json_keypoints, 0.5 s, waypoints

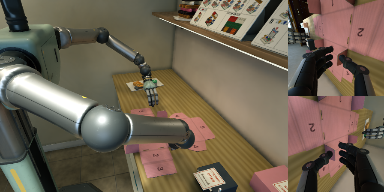R 610 -147 115, 5 74 -67, -6 67 74, 16, tips 0 -18 145, 23 15 146, 0 15 146, -23 15 146. L 608 166 113, 6 -74 -67, 5 67 -74, 15, tips 0 17 145, 23 -16 146, 0 -16 146, -23 -16 146. Base. Camera 362 -772 730, 17 85 -50, 98 -20 0
{"right": {"points": [604.2, -236.0, 195.5, 611.5, -159.1, 101.8, 609.2, -135.1, 128.3], "thumb": [0.0, -18.2, 145.0], "index": [23.0, 15.4, 146.2], "middle": [0.0, 15.4, 146.2], "ring": [-23.0, 15.4, 146.2]}, "left": {"points": [600.9, 255.3, 193.2, 608.5, 178.2, 99.9, 606.9, 154.4, 126.1], "thumb": [0.0, 17.5, 145.3], "index": [23.0, -15.7, 146.2], "middle": [0.0, -15.7, 146.2], "ring": [-23.0, -15.7, 146.2]}, "base": [0.0, 0.0, 0.000]}

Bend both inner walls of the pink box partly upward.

{"right": {"points": [559.0, -343.2, 154.7, 558.5, -266.2, 61.0, 558.5, -242.3, 87.3], "thumb": [0.0, -17.2, 145.0], "index": [23.0, 15.6, 146.3], "middle": [0.0, 15.6, 146.3], "ring": [-23.0, 15.6, 146.3]}, "left": {"points": [556.0, 361.8, 152.6, 556.2, 284.6, 59.0, 556.3, 260.8, 85.3], "thumb": [0.0, 17.2, 145.3], "index": [23.0, -15.9, 146.3], "middle": [0.0, -15.9, 146.3], "ring": [-23.0, -15.9, 146.3]}, "base": [0.1, -0.1, 0.000]}
